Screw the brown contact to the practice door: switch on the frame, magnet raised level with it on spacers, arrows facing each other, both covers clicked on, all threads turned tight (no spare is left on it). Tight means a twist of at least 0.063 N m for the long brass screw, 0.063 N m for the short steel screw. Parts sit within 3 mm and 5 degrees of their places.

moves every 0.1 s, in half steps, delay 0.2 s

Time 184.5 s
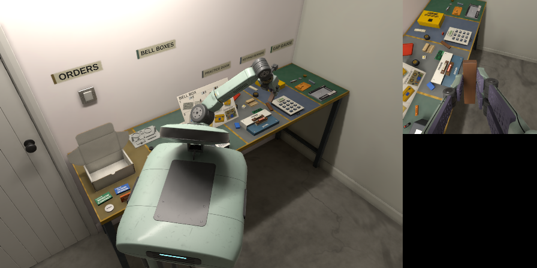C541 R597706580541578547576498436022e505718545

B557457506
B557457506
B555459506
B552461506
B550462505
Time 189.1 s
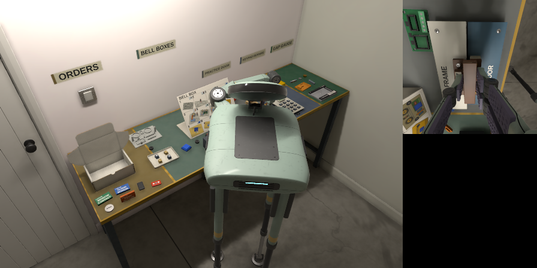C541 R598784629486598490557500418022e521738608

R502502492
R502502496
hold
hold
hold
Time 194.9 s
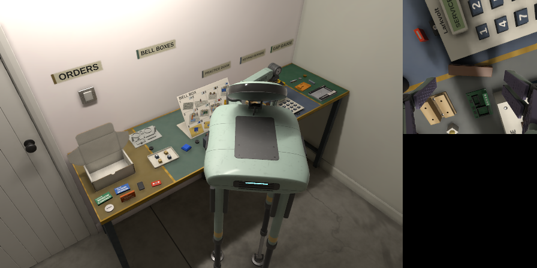C541 R616791674500600500525500403109e546748619

hold
R503508499500502500500
R506516501500506500500
R506528501500508500500
R506536501500506500500
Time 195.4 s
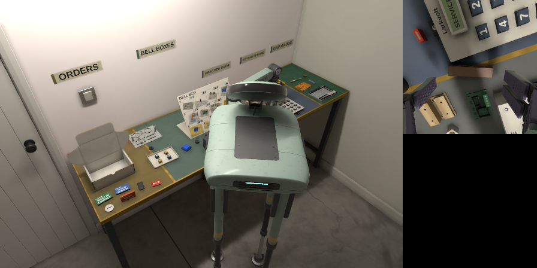C541 R617794674500600500523500403109e546749620

R504536500500504500500
R500530500
R498520499
R500512500
hold
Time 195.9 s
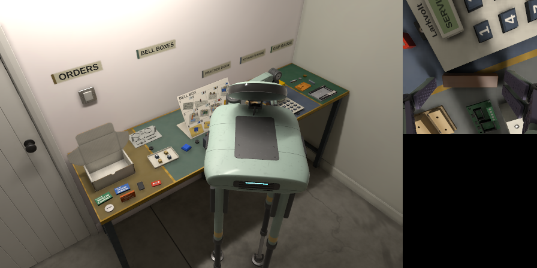C541 R617802674500600500520500402109e546753620

R500502500
R500500500500500500477
hold
hold
hold
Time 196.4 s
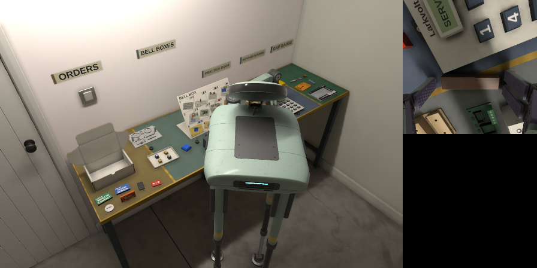C541 R617802674500600500520500402102e546753620

hold
hold
hold
R500500500500500500493
hold
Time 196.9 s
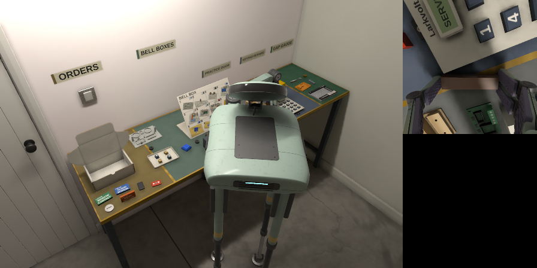C541 R617802674500600500520500402092e546753620

hold
R500500500500500500504
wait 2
R498484499500502500500
R497466496503506499500
R494440490511518496500
R487422480521530495500
R477414466528542494500e426466473
R469420454531548495500
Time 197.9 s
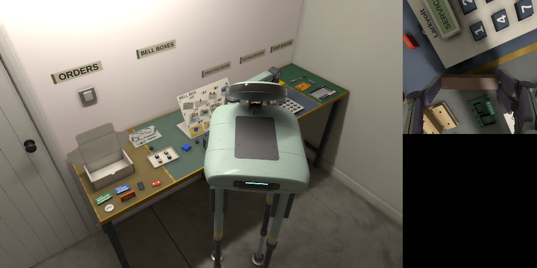C541 R616793673502600506511506401092e540747618

R463436444531550500500
R456452431527550504500
R449474422513550511500
R445492417496550518500
R447508418480550522500
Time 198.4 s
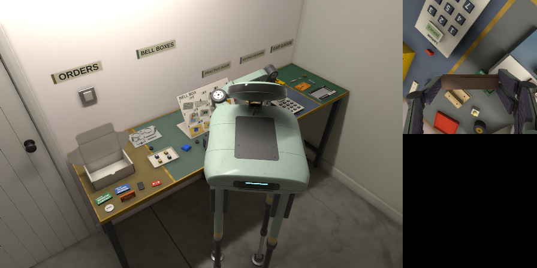C541 R606775657511595531467532412092e517742607

R448520416473550523500
R451534422470548521500e473500482
R458546435470544516500e478504487
R473544455477534511500e487514496
R486534478486518506500e496520504
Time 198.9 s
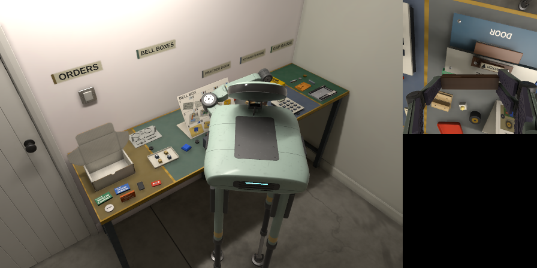C541 R592781634502600507423506436092e508743601

R495520491492508503500e500514504
hold
hold
hold
hold
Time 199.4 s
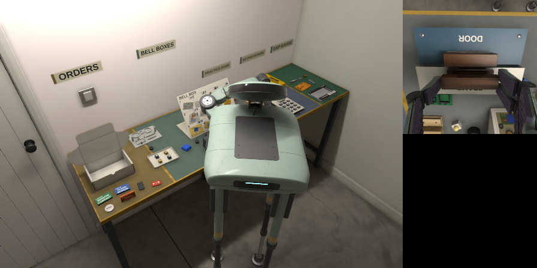C541 R590786631500600500418500443092e507746602

R500504500e499492497
R500508500e497484492
R500510500e495484491
R497510501e497486492
R499508502500502500500e498492495
R500510500
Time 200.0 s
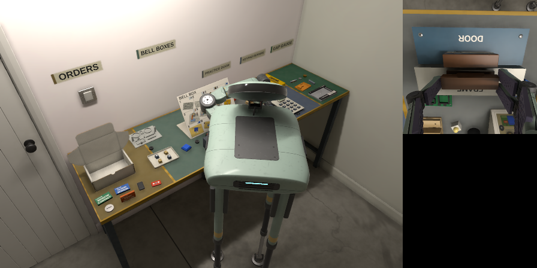C541 R590787631500600500418500443092e506743600

R500510500
R500510500
R500510500
R500510500
R500508500
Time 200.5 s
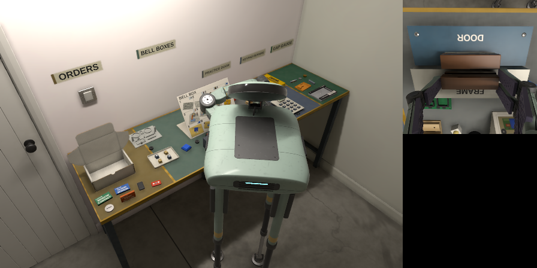C541 R590790631500600500417500444092e506743600

R500510500
R500514500
R500518500
R500522500
R502524501
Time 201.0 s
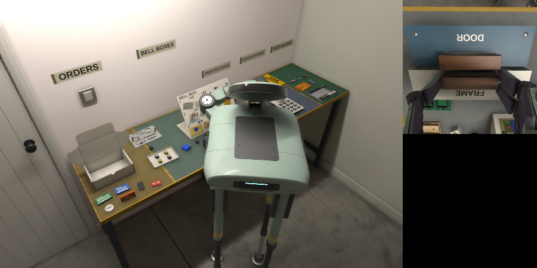C541 R590791631500600501417500444092e506744600

hold
R502524501
hold
hold
R501512503
R502504501498500499513
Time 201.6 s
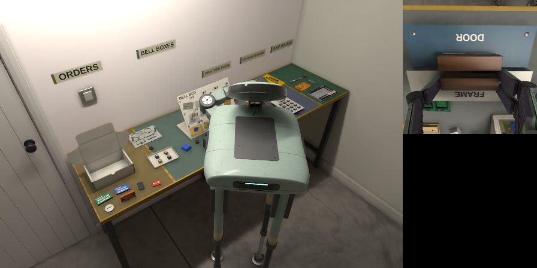C541 R590792631500600501417500444092e506744600

hold
hold
hold
hold
hold
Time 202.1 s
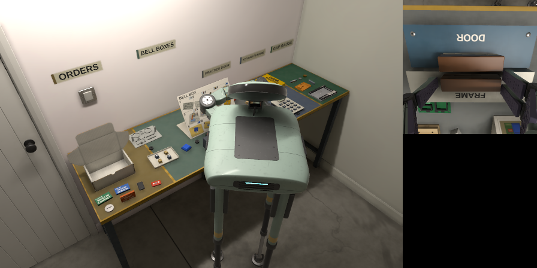C541 R590792631500600500417500444106e506744601

R499492502
R500484500
R500474500
R500468500
R499468497503500499500
R498466495505500498506
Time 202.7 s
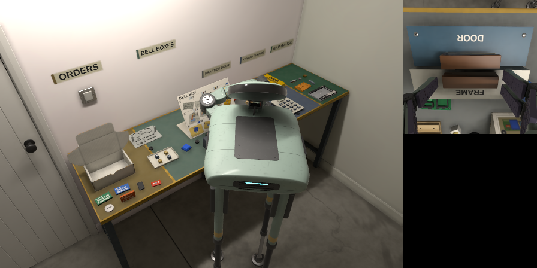C541 R590788631500600500417500444106e507742600

R495450484511500496500
R491432473518500495512
R488424465523500494500
R489430463526500493505
R493448470521500493500
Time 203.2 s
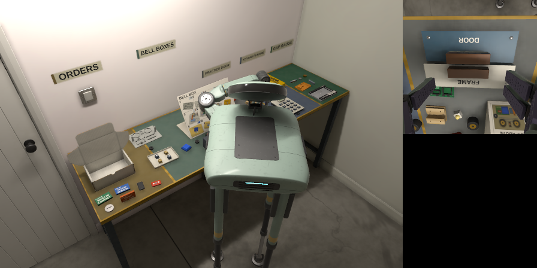C541 R588772626504599513418511444118e502736593

R494466481513500495500
R497486492
hold
hold
R500500500
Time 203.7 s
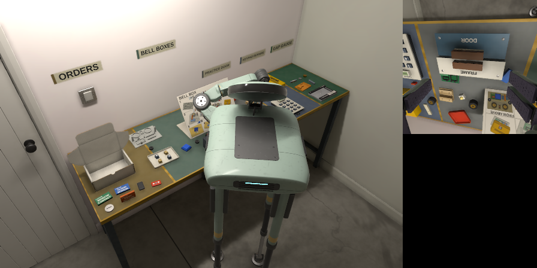C541 R587764621507597525418520446120e498733587

hold
hold
hold
hold
hold
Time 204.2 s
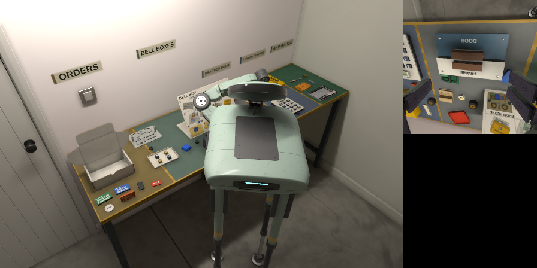C541 R587764621507597524418520446120e499733588

hold
hold
hold
hold
hold
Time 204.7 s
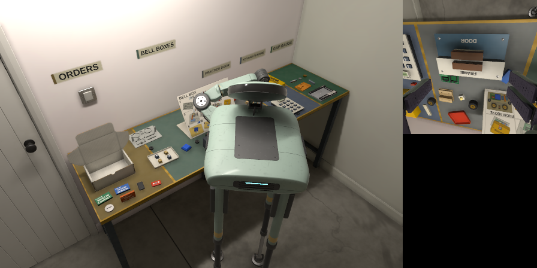C541 R587764621507597524418520446120e499733588

done
